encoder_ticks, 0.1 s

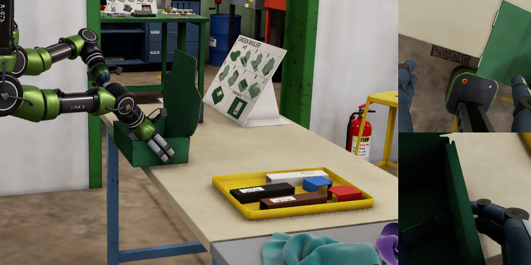R joints -21 -13 99 14 -43 94, 504 -109 817, 62 -28 -73, -15 -96 23, 3, tips 0 -19 127, 12 1 131, -12 1 131. L joints 37 -4 104 51 -109 77, 413 337 866, 16 -13 -98, 22 -96 17, 126, tips 0 75 146, 12 -74 147, -12 -74 147. Torso joints 688. Base. Camera -15 -1802 1384, 32 91 -26, 94 -33 3
1808,1903,3176,2213,1554,3115,3,0,-19,127,12,1,131,-12,1,131,2474,1998,3231,2628,805,2923,126,0,75,146,12,-74,147,-12,-74,147,688,0,0,2048

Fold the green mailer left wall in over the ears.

1808,1903,3174,2211,1556,3116,0,0,-8,121,12,-9,124,-12,-10,123,2533,2023,3152,2592,805,2851,126,0,75,146,12,-73,147,-12,-73,147,688,0,0,2048
